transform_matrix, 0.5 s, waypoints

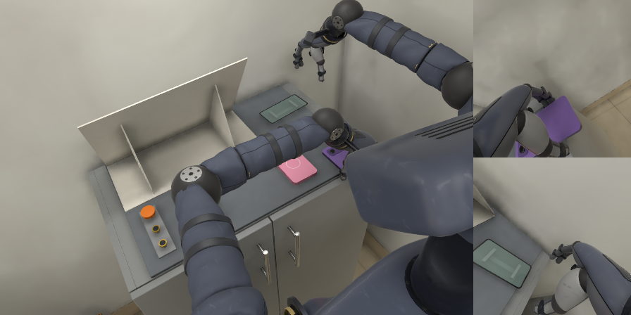R 758 -234 131, 1 0 -100, 97 23 1, 81, tips 15 -1 125, 24 94 126, 6 95 125, -10 40 66, -21 39 60. L 452 -209 20, 0 -1 -100, -15 99 0, 77, tips 15 0 124, 24 -92 126, 6 -92 125, -10 -40 65, -21 -39 60. Base. Camera -39 222 739, 67 -16 -72, -35 -93 -12
right matrix: -0.226 0.974 0.006 0.758 0.974 0.226 0.000 -0.234 -0.001 0.006 -1.000 0.131; gripper: 0.081; thumb: 0.015 -0.001 0.125; index: 0.024 0.094 0.126; middle: 0.006 0.095 0.125; ring: -0.010 0.040 0.066; little: -0.021 0.039 0.060
left matrix: -0.989 -0.148 -0.001 0.452 -0.148 0.989 -0.005 -0.209 0.001 -0.005 -1.000 0.020; gripper: 0.077; thumb: 0.015 0.000 0.124; index: 0.024 -0.092 0.126; middle: 0.006 -0.092 0.125; ring: -0.010 -0.040 0.065; little: -0.021 -0.039 0.060
base: 0.000 0.000 0.000

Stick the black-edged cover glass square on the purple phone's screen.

right matrix: -0.226 0.974 0.006 0.758 0.974 0.226 0.000 -0.233 -0.002 0.006 -1.000 0.131; thumb: 0.015 -0.001 0.124; index: 0.024 0.095 0.125
left matrix: -0.989 -0.148 -0.001 0.452 -0.148 0.989 -0.005 -0.209 0.001 -0.005 -1.000 0.019; gripper: 0.052; thumb: 0.016 -0.014 0.124; index: 0.024 -0.086 0.126; middle: 0.006 -0.085 0.125; little: -0.021 -0.039 0.059
